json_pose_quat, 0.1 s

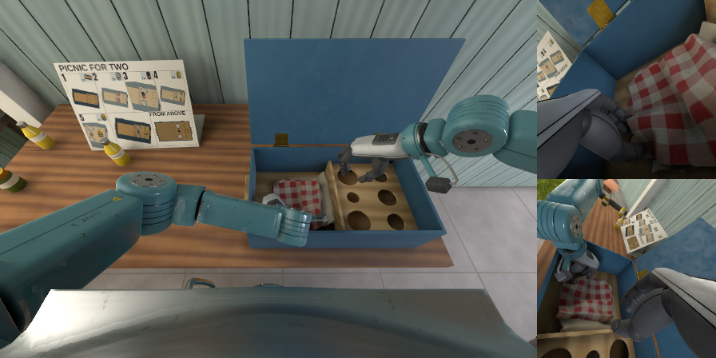R 386 -204 222, 0 0 -100, 58 82 0, 24, tips 15 27 124, 21 67 126, 4 66 125. L 361 -19 23, 0 -1 -100, -89 -45 1, 29, tips 15 -23 125, 21 -68 126, 4 -66 125. Base. Head 0 57. Camera 113 0 628, 54 0 -84, 0 -100 0
{"right": {"position": [0.386, -0.204, 0.222], "rotation": [0.001, -0.302, -0.953, -0.002], "gripper": 0.024, "thumb": [0.015, 0.027, 0.124], "index": [0.021, 0.067, 0.126], "middle": [0.004, 0.066, 0.125]}, "left": {"position": [0.361, -0.019, 0.023], "rotation": [0.004, 0.851, -0.526, 0.000], "gripper": 0.029, "thumb": [0.015, -0.023, 0.125], "index": [0.021, -0.068, 0.126], "middle": [0.004, -0.066, 0.125]}, "base": [0.000, 0.000, 0.000], "head": [-0.001, 1.001]}

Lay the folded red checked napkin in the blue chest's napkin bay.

{"right": {"thumb": [0.015, 0.027, 0.125], "middle": [0.004, 0.067, 0.125]}, "left": {"position": [0.356, -0.018, 0.020], "rotation": [0.000, 0.865, -0.501, -0.002], "gripper": 0.023, "thumb": [0.015, -0.028, 0.124], "index": [0.021, -0.064, 0.126], "middle": [0.004, -0.065, 0.125]}, "head": [-0.003, 0.998]}
